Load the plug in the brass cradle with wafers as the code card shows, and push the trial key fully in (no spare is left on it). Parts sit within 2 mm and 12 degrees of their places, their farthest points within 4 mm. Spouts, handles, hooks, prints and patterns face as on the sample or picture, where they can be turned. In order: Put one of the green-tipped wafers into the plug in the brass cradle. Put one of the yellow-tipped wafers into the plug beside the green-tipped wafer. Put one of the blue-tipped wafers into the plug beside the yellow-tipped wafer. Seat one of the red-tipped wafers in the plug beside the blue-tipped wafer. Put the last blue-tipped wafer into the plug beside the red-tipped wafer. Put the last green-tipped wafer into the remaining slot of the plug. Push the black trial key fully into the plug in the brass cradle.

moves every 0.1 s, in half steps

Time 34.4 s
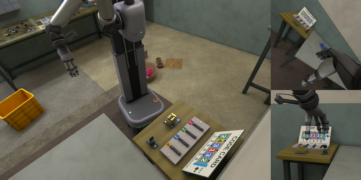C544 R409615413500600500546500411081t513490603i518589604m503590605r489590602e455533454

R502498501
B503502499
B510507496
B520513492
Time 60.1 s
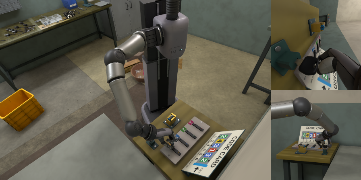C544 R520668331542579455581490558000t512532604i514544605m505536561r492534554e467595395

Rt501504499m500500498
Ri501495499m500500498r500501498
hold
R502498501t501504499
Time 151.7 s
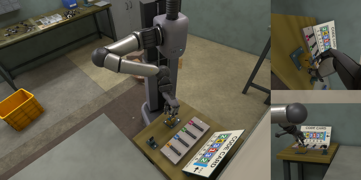C544 R521660366468590469565497424014t513521604i513558605m505536562r492534555e448600410

hold
hold
hold
hold
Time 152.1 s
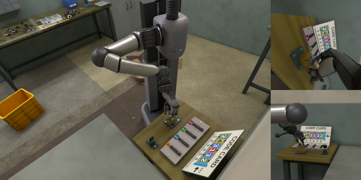C544 R521660366468590469565497424014t513521604i513558605m505536562r492534555e448600410

hold
R503500500
hold
R504500498
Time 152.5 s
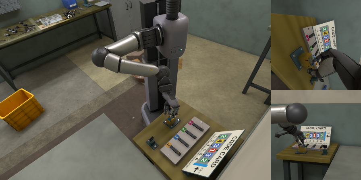C544 R521660366468590469565497424014t513521604i513558605m505536562r492534555e448600410

R504498498
R504496498
R505492496
R508488496
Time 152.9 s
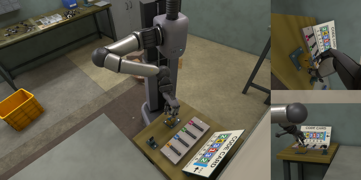C544 R522660365468590469565497424014t513521604i513558605m505536562r492534555e449600410

R507488497
hold
R503496500
hold
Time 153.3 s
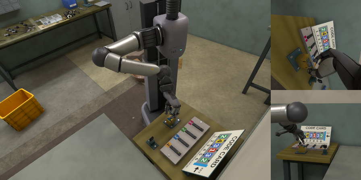C544 R522659365468590469565497424014t513521604i513558605m505536562r492534555e449599409

hold
R503496500t500505500i499497500
R504492498500496500500
R509488494498484499500t500505500
R515488489494468498500t500504500i500496500
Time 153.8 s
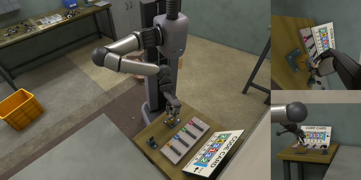C544 R523658364469590468567497426008t513525604i512556605m505536562r492534555e449599410

R524494480491448499500
R533500472490432497500i501496500
R538506468490420497500t500502500i500499500
R539506466488416496500t500504499i500497499m500500498r500500499
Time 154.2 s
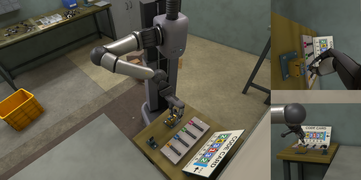C544 R529658359486588455591493459004t513528604i513552605m505536562r492534555e446600413

R535506468488422496500t500501500i500499500m500500501r500500501
R532504469488430496500t500503499i500497499m500500499r500500499
R530502472488438496500m500500498r500500498
R524502473488446496500t500501500i500501500m500500501r500500501e525472476
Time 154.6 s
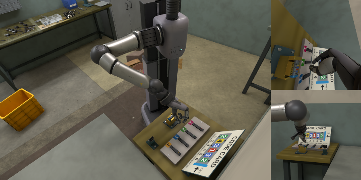C544 R535659354508585448599490499000t513531604i513549604m505536560r492534554e448597411

R521500474490454497500t500502500i500499500m500500499r500500499e522498476
R520502475490458497500m500500498r500501499e514522481
R522502476492454497500r500500498
R527506473492444497500t500496501i500501501m500500502r500500502
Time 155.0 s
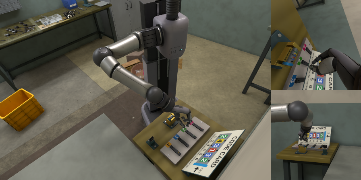C544 R538660349522583448597490524000t513532604i513549604m505536559r492534553e451599407

R534508470491434496500m500500502
R538514468489438495500i500502501
R537520470492450494500m500500501
R530526475494470495500
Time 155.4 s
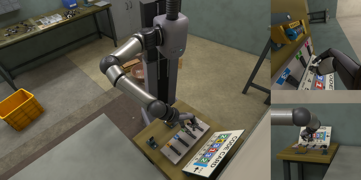C544 R544663344540580455583489554003t513528605i513551605m505536561r492534556e458606400

R520526482497484498500m500500501
R511520491
R505512496
hold
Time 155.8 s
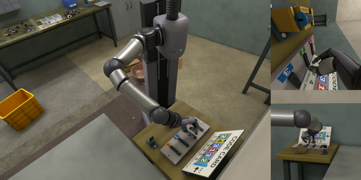C544 R546666342542579456581489558003t513528605i513551605m505536562r492534556e462609397

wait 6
R500498503
hold
hold
hold
R500504503
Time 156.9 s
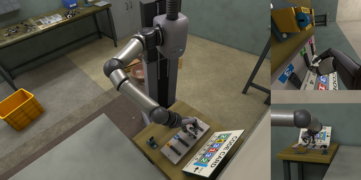C544 R546666342542579456581489558003t513528605i513551605m505536562r492534556e462609397

R500508503
R500510503
R502508501
hold
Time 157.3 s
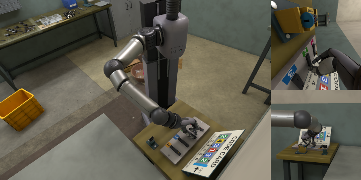C544 R546668342542579456581489558003t513528605i513551605m505536562r492534556e462610397

hold
hold
Rt500505500i500496500
Rt499506500i500495500
Ri500495500
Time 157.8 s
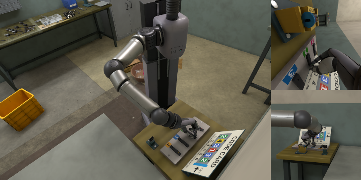C544 R546668342542579456581489558000t512531605i513548606m505536562r492534556e462610397

Rt500500499i501494500
Rt501504499i501497499
Rt501508498i501495498m500500499r500500498
Rm500500498
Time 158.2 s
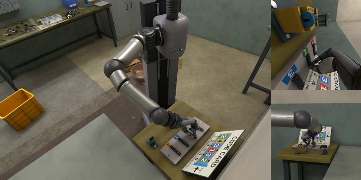C544 R546668342542579456581489558000t512534604i514544605m506536562r492534555e462610397

Rm500500497r500500497
Rt501504499i500496499
Rm500500498r500500498
Rm500500498r500501498
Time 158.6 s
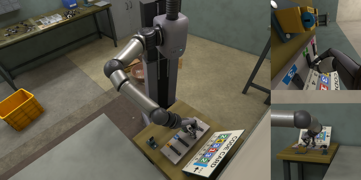C544 R546668342542579456581489558000t512535604i514545605m506536559r492534552e462610397

R502496501
R502492501
R500484503
R495476506
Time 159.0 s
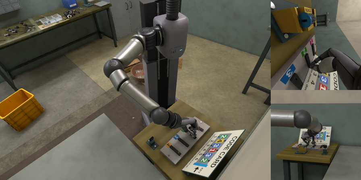C544 R546667342542579456581489558000t512535604i514545605m506536558r492535551e462609397

R483474517
R468476531501500498500
R450482545502500497500
R439488554
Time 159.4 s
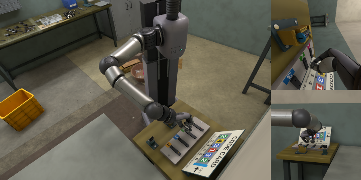C544 R540663347543579456581488558000t512535604i514545605m506536558r492535551e457607401

R443494552502500497500
R455496542
R474498526
hold
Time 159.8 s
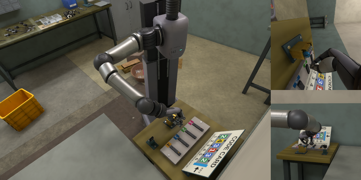C544 R533663354544579457581487558000t512535604i514545605m506536558r492535551e449607409

hold
hold
hold
R502496501503508500500
R503494502503520500500
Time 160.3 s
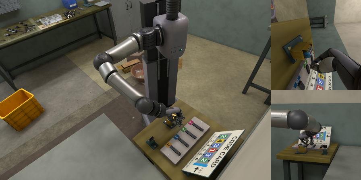C544 R532663354544579457581487557000t512535604i514545605m506536558r492535551e449607410

R502490504504540501500
R502486504506556502500
R504482505507558500500
R505482504506550499500
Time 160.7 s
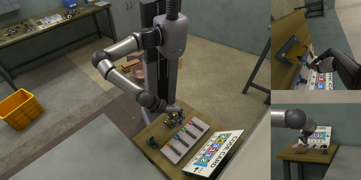C544 R532661354530581449593486533000t512535604i514545605m506536558r492535551e446605413

R505484504504544498500e493476513
R505488504504540498500e498468506
R504488505504540498500e500468503
R504488505506542499500
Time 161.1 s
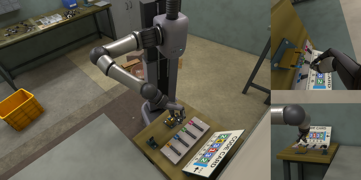C544 R532659354519582446598485512000t512535604i514545605m506536558r492535551e445601415

R505486504506544499500
R504484501504548501500
R504484498503552500500
R504482498504562501500
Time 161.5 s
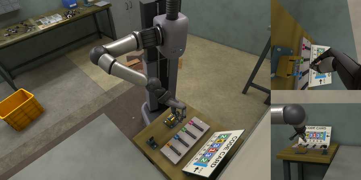C544 R532657355503584446598486483000t512535604i514545605m506536558r492535551e445601414

R504476498506578499500
R503474500506594499500
R502476501503602500500
R499484504500604500500
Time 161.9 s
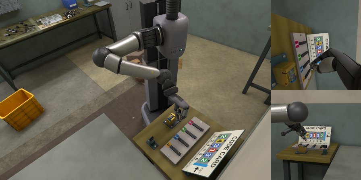C544 R531654355477586454579488439000t512535604i514545605m506536558r492535551e452599406

R495492506496604505500
R493498510494604508500
R489502512493604510500
R488506513495604511500e630472446
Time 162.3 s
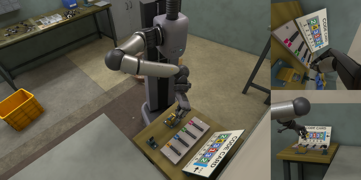C544 R529653356453584473532487406000t512535604i514545605m506536558r492535551e470595393

R486506512493604513500i501495498e632458460
R485504511493606513500e634444475
R485502511491604513500e625452487
R485502511492602511500e611460496
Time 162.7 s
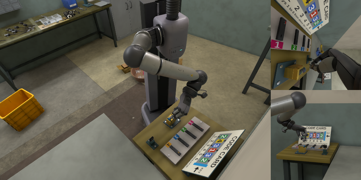C544 R526655359440580503474485405000t512534605i514544605m506536558r492535551e491588388

R485504511492598511500e598472501
R486504509494586508500e578482504
R487506508495570506500e559494503
R491508506496550505500e539498504
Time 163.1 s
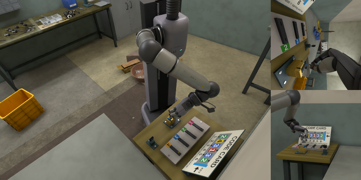C544 R524656361444577531432479430000t512534605i514544605m506536558r492535551e505584388

R494508505498530503500e528498503
R498508503e520498502
Re516492504
R500502503500502500500
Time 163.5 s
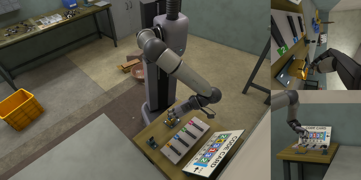C544 R523657362448577537423477440000t512534605i514544605m506536558r492535551e510584388

hold
hold
hold
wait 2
Ri500497499
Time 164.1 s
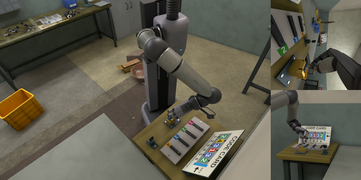C544 R523657362448577538423477440000t512534605i514544605m506536558r492535551e510583388

hold
hold
R502502501
R503506500e515496503
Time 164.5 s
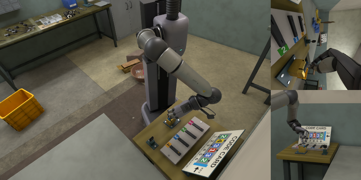C544 R523658362448577538423477440000t512534605i514544605m506536558r492535551e510583388

R503508500e519494504
R503506500497500500500e520490507
Re515490506
R500500503500500500500
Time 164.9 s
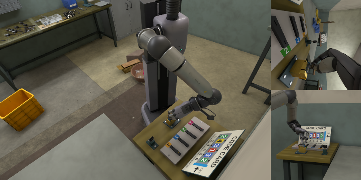C544 R523659362448577537423476441000t512534605i514544605m506536558r492535551e513582389

R500498503502500497500e508488506
R502500504504500495500e508488506
R503500502505500494500e507486507
R503500502506500495500e505488506
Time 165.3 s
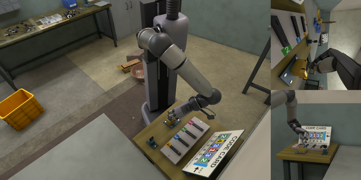C544 R523659362449577538423479440000t512534605i514544605m506536558r492535551e515580390

R503498502507500493500e505488506
R503498502505500494500
R502498504505500494500
R500500503
